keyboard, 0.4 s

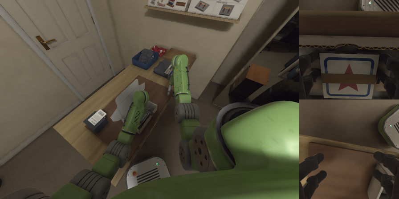R 177 594 521, 0 100 0, -34 0 -94, 86, tips 18 -51 147, 18 51 146, -18 52 146, -18 -51 146. L -50 720 357, 0 100 0, -54 0 -84, 108, tips 18 62 147, 18 -62 147, -18 -64 147, -18 63 147. Base. Camera 1544, 0 81 59, 100 0 0

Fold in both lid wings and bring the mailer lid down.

L> d2 r52 s1 middle 0 2 0
